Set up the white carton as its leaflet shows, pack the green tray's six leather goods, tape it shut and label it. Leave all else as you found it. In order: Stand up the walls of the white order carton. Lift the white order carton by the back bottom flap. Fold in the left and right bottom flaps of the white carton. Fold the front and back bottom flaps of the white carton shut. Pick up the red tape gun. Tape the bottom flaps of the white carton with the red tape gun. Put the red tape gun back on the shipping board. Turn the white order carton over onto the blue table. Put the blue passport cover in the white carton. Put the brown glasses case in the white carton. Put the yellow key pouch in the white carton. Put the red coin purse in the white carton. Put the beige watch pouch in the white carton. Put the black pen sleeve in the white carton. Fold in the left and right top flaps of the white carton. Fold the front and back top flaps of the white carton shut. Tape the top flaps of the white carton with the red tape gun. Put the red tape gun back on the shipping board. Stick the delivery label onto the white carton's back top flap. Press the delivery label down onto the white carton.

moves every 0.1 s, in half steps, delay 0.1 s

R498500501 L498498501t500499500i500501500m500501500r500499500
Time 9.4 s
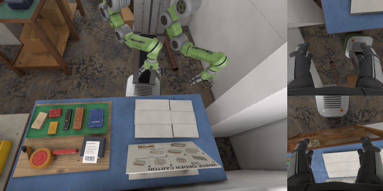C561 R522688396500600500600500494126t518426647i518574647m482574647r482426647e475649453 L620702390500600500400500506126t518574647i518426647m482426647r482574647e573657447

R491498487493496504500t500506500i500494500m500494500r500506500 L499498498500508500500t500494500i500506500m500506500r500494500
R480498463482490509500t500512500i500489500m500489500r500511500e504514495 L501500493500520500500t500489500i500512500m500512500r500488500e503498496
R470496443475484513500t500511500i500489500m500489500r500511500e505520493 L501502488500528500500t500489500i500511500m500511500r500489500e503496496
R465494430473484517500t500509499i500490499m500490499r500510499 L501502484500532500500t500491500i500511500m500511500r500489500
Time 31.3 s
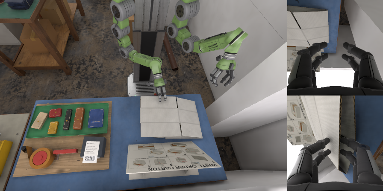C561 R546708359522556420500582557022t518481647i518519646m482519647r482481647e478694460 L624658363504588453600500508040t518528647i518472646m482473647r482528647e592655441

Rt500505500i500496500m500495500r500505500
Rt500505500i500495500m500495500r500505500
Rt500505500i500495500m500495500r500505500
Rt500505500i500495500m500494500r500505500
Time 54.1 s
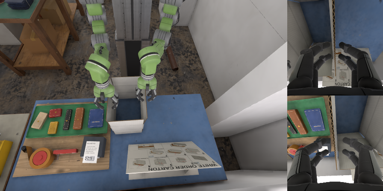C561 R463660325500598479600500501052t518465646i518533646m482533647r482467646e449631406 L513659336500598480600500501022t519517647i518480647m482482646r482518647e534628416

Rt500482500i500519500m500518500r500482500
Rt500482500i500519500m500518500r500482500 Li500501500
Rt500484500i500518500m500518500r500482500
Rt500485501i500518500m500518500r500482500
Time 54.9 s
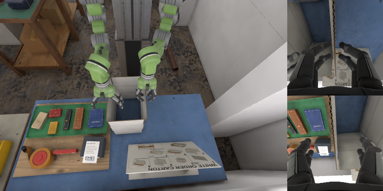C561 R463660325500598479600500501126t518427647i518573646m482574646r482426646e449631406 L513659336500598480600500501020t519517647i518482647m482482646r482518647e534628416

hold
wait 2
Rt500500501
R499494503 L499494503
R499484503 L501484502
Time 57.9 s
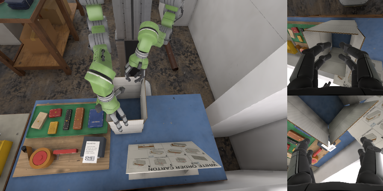C561 R473646301501598480575486435126t518426647i518574646m482575646r482426647e455613384 L494646360472594481596529503020t519518647i518482647m482482646r482518647e538630430

R514492461498536492500 L471496544501500515500
R513494464498536492500 L473498543501500515500
R512492462498534492500 L472498542504500516500
R514492461500534491500 L472500542504500516500
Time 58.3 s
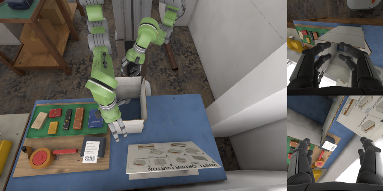C561 R476645292501598479551482416126t518426647i518574646m482575646r482426647e458606375 L487646370461590482591540504020t519518647i518482647m482482646r482518647e541634437

R514494461500536491500 L472506537501500515500
R512494462499536494500 L472514533499500512500
R513494464499536494500 L476524519502500508500
R513500464498534492500 L481532508
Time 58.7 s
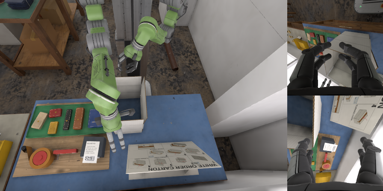C561 R479644283501598480526480406126t518426647i518574646m482575646r482426647e460599368 L480648377453586482587549504020t519518647i518482647m482482646r482518647e544638442

R509522475498528492500 L486534498501500502500
R507544487497522495500 L488534495
R503552501498514496500 L489530497
R501546511 L492522497
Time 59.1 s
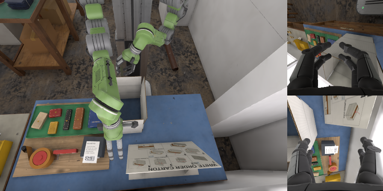C561 R481650278501598479506479402126t518426647i518574646m482575646r482426647e461601365 L478655376452586483587550505020t519518647i518482647m482482646r482518647e544641442

R499524519 L497510490
R497508524 L500502482
R497500529 L501500477
R499502532 L501502472
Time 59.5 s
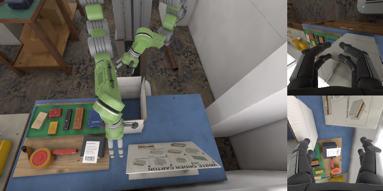C561 R481655281502598479505479402126t518426647i518574646m482575646r482426647e460605369 L477657373451586483586550505020t519518647i518482647m482482646r482518647e542642440

R500504534e498522522 L502504470e493498486
R500510534503500501500e499514512 L501506468500500500500e488500477
R499516532507500501500t501497498e498514514 L503510467503502501500
R496524531510500502500r500498498 L503514467503502501500
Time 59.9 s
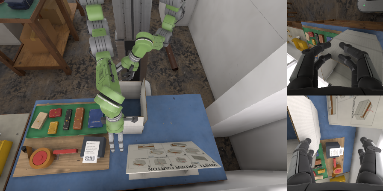C561 R481656287501598479505479402126t518429648i518574646m482575646r482428648e460608373 L477658367451586484586550505020t519518647i518482647m482482646r482517646e541641437

R497530529514500502500t501495498r500496498 L503518467504502500500
R498532526516498501500t500494498r500496498 L502520470504502500500r500502501
R499536523516498501500 L504522473504504500500r500503501
R499538523516500501500t499494497 L502524478504504500500
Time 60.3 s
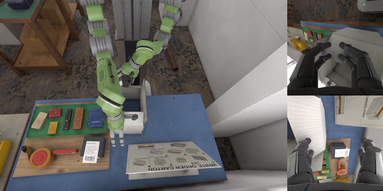C561 R480662293501599489506489401126t519428647i518574646m482575646r482427647e459609374 L478662360450586489586550505020t519518647i518482647m482482646r482516646e538642430

R498538522514500502500t499494498r500497499 L501526481504502500500r500504501
R498536517512500501500r500498499 L502530486504502500500r500505501
R497536515507500501500t500495498r500499500 L502532487
R498534513r500501500 L500532491r500506502
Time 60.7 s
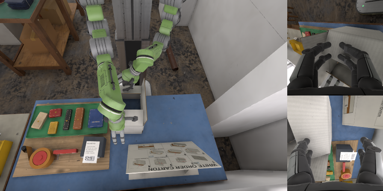C561 R480668296501600498505498400126t518425646i518574646m482575646r482424646e460609372 L478667356450586492586550505020t519518647i518482647m482482646r482515645e537642427

R498534513501498502500r500502501 L502530495r500507502
R500532509 L502526495500500500500r500508503
R499532507t500500501r500502501 L501522497
R499530503t500501501 L500520500t500502500
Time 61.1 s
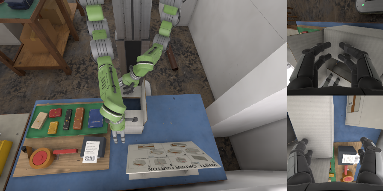C561 R480676298500600500506500400126t519422645i518574646m482575646r482425646e460613373 L478673354450586493586550505018t519516646i518482647m482482646r482517646e537644426

R500526500t500503502 L500516500r500506502
R500516500t500503501 Lt499505502
R500486500t500503501r500501501 L506486503r500503500
R500454500 L516460505t499507503
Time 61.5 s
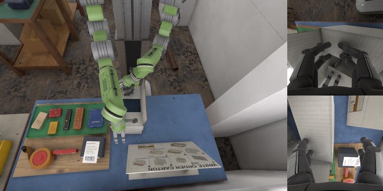C561 R480680299500600500506500400126t519424646i518574646m482575646r482426646e460614373 L478675354450586493586550505016t519514645i518482647m482482646r482521648e537645426

R500424500t500502501e499484498 L526432507t500506502r500502500
R498410505e500478500 L532416510t501500500e500478496
R499414523t500502500 L532408510t500498499r500501500
R497428547t500501500 L536410508
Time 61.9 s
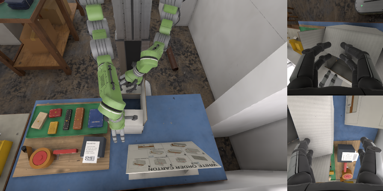C561 R480664299500600499506499400126t519427647i518574646m482575646r482426647e459609375 L484660355450586492586551505023t519520647i518482647m482482646r482522647e537639425

R493458573t500499499r500500499 L551426507499500498500r500497499
R492486592 L568448505495498496500t500499500
R491500604e483524584 L582476502490496494500
R493504603r500499500 L592498499487494493500r500498500
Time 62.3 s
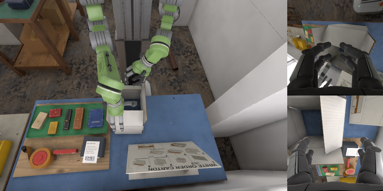C561 R478656315500600498506498400126t519426646i518574646m482575646r482427647e456611391 L496646355451587490587549505021t518518647i518482647m482482646r482519647e540632427

R493514594 L596510497487492493500r500499500
R494528578 L592514495489492492500
R497550549 L581530496490494494500
R499566519 L562544497492496493500
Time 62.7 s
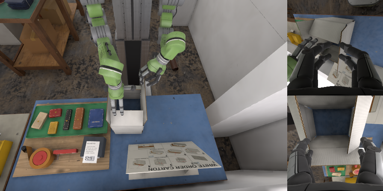C561 R477660333500600498506498400126t519426646i518574646m482575646r482426647e453619405 L516649355456587480589546505020t518518647i518482647m482482646r482518647e542636433

R499568503 L532552497
R498562501 L508546498
R497550504 L498528501
R498536505t500500501i500499501m500499501
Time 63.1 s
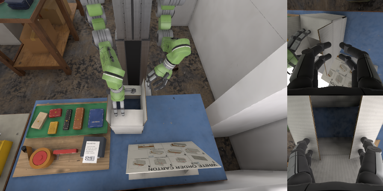C561 R477672333500600499506499400126t519426646i518575646m482575646r482425646e453624405 L522658354458588477590544505020t518518647i518482647m482482646r482518647e542640435

R498520505
hold
R499506503
hold
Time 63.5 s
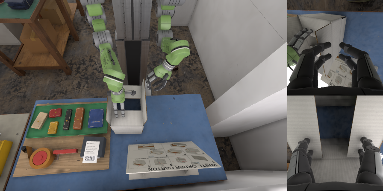C561 R477676333500600499506499400126t519426647i518574647m482575647r482427647e452626406 L522659354458588477590544505020t518518647i518482647m482482646r482518647e542641435

hold
Rm500499500
Rt500500499
L496500502
hold
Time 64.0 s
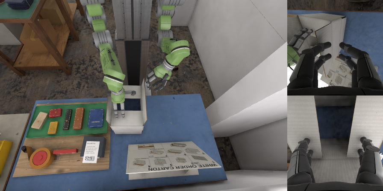C561 R477676333500600499506499400126t519426647i518574647m482574647r482426647e452626406 L522659354458588477590544505020t518518647i518482647m482482646r482518647e542641435

hold
hold
L464502492
L431506484
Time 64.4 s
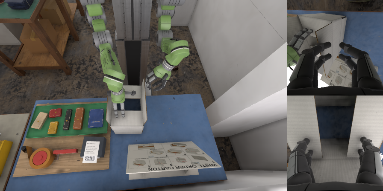C561 R477676333500600499506499400126t519426646i518574647m482574646r482426647e452626406 L519659353458588477590544505020t518518647i518482646m482482646r482518647e542642435

Ri500499500 L431508489499502498500
Rt499500501 L448512496498500496500
L459514499496498493500i500498501
L462518500496498488500i500497501
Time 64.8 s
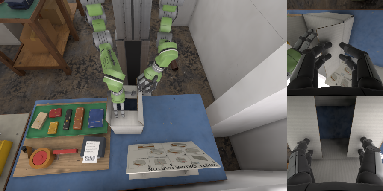C561 R477676333500600499506499400126t518426647i518574647m482574646r482426647e452626406 L507661351460589476591542504018t518518647i518484646m482482646r482518647e541643433

Rm500498501r500499499 L464522501497498486500i500496501
Rt501500500 L467524502496498484500i500494502
L471528501495498482500i500492503
L476530501496498484500i500492503
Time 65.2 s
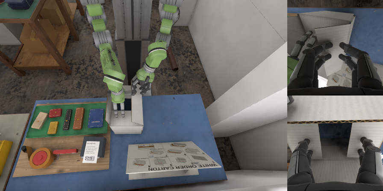C561 R477676333500600499506499400126t518426647i518574647m482574647r482425646e452626406 L501665351471592473595532504016t518518647i518486645m482482646r482518647e540645432

Rt501501500 L481534503495498487500i500491504
Rr500500501 L488534502497498490500i500490504
Rt501501500 L492528502
Rr500501501 L494520501498500496500i500491503
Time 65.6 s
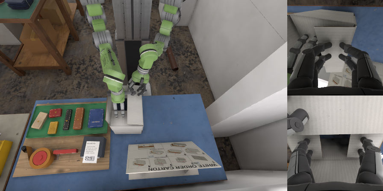C561 R477676333500600499506499400126t518426647i518574646m482574647r482425646e452626406 L499670351477593471597525505019t518517646i518483646m482482646r482518647e539647432

Rt501501500 L494520501499500498500i500493502
L496522502i500496501
Rt501500500r500502500 L498522501t500503502i500502499
Lt501504502i500506498
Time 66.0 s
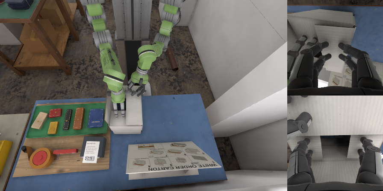C561 R477676334500600499506499400126t519426646i518574646m482574647r482425646e452626406 L498672351478593471597524505023t518515645i518476648m482482646r482518647e539647432

Rm500499500 Lt501505502
Lt501506503i500504499
R499498503499500498500 Lt501507503
R496462500496500493500
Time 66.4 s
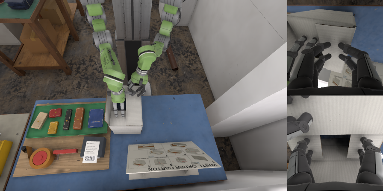C561 R477676334500600499506499400126t519426646i518574646m482574646r482426646e452626406 L498672351478593471597524505018t518515645i518481647m482482646r482518647e539647432

R492424497493502486500 Lt501508504
R491398496491502482500t499500500i500501500m500501500 Lt500509504
R486398496493502483500r500499500 Lt500510504
R476406492493500483500 Lt500510504
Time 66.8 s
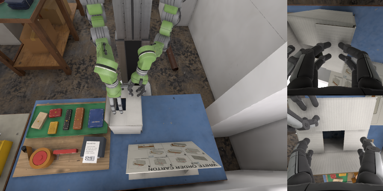C561 R475657333511599493504493400126t519426647i518574647m482574646r482426646e450621407 L498672351478593471597524505018t518515645i518482647m482482646r482518647e539647432

R459422486496500484500 Lt500511504
R432458479504500486500i500499500e476498467 Le504504507
R412492474510500488500e470492464 Lt501512504
R404512472513500491500e466482466 Le504508507
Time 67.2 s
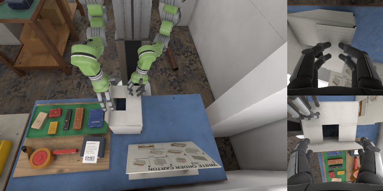C561 R462647329522597495503494400126t518426647i518574647m482575646r482425646e445619401 L498672351478593471597524505018t518516646i518482647m482482646r482518647e539647432

R410522475511500492500e465484468 Lt501512504
R442548483506500495500e479514482 Lt500512504e503506505
R483564493e494538497 Lt500513504e504502507
R530550500501500502500e510532506
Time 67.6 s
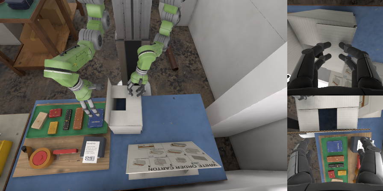C561 R450655325527596500503500400126t518426647i518574647m482575646r482426646e440618397 L497672351478593471597524505019t519517646i518482647m482482646r482518647e539647432

R560524502 L504516503t500513504
R564510501498500505500
R553510502498500510500
R544512502498502514500
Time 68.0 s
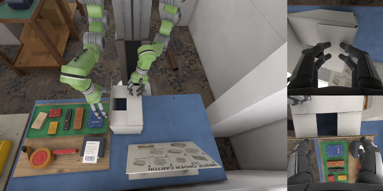C561 R461660326522597500504500400126t517425646i518574647m482575646r482426646e445623398 L498672351479593471597524505023t518521647i518482647m482482646r482518647e539647432

R539518502500502518500t502501501
R538522500500502521500e527502504 Lt501507503
R536526499498502522500t503502501e524508503 Lt501506502
R532530501497502520500 Lt501505502
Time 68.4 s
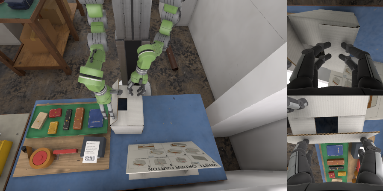C561 R467663326510599501504500400126t517424646i518574646m482575646r482426646e448623398 L498671351479593471597523505025t518522648i518482647m482482646r482518647e539646432

R528534501498502517500t502504501 Lt501504502
R521536500t502505502 Lt501504502
R513538500497502504500
R509538500t501506502 Lt501504502
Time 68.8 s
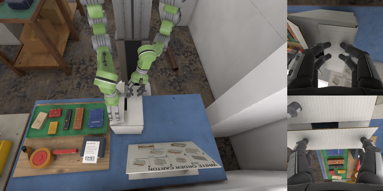C561 R472670326501600500504500400126t519423646i518574646m482575646r482426646e453627397 L498672351479593471597523505022t518519647i518482647m482482646r482518647e539647432

R509534500t501507502
R506524499 Lt500505502
Rt500507502 Lt500505502
Rt500506502 Lt501504502
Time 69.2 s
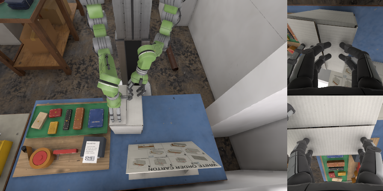C561 R473674326500600500503500400126t520426646i518574646m482575646r482426646e453629398 L498672351479593471597524505021t518518646i518482647m482482646r482518647e539647432

Ri500499501
R500498500t499507501i500496500m500497500r500503500 L498510501t501508503i500497500m500497500r500503500
R500462500t499510500i500491500m500491500r500509500 L499472503t501516502i500492500m500491500r500508500
R498420501t499512500i500488500m500488500r500512500 L501430502t501524501i500486500m500486500r500514500e491482478
R499396503t500511501i500488500m500489500r500512500 L501402502t500527499i500483500m500483500r500517500
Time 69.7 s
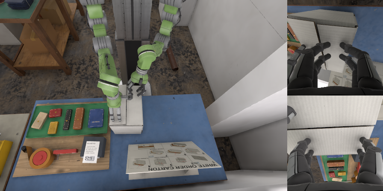C561 R473669325501600500503500400119t518433646i518567647m482568647r482432647e453624397 L498668351478593472597524505034t519528648i518478647m482477646r482523647e538645430

R500398504t500508501i500488500m500489500r500512500 L502398504t499515498i500477499m500482500r500518500
R500436504t500505500i500488500m500489500r500512500 L503436505t499508499i500481500m500483500r500517500
Rt500504500i500488500m500489500r500512500 L502476504i500489500
R499498503501500502500t500505500i500488500m500489500r500512500 L501498502t500501500
